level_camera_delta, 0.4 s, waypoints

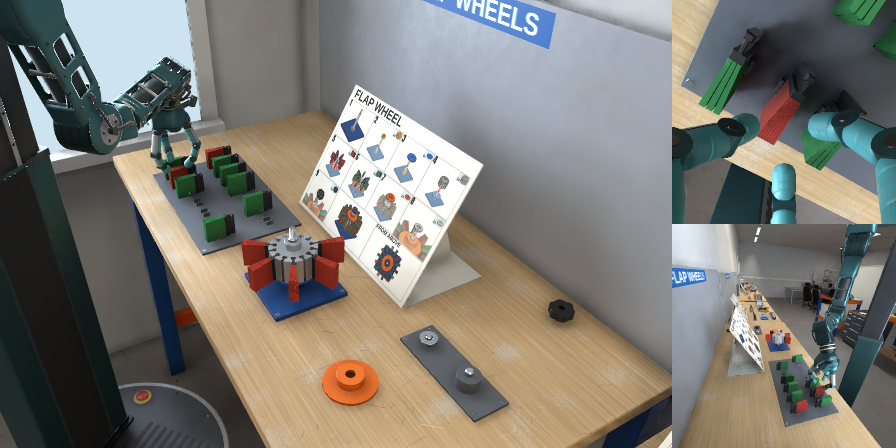R -380 693 1275, 0 100 -1, 55 0 -84, 40, tips 0 -28 152, 25 14 153, -24 14 153. Base. Camera 765, 0 56 83, 100 0 0

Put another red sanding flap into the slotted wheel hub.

R499504501501500500501i500500500m500500500 B500500500
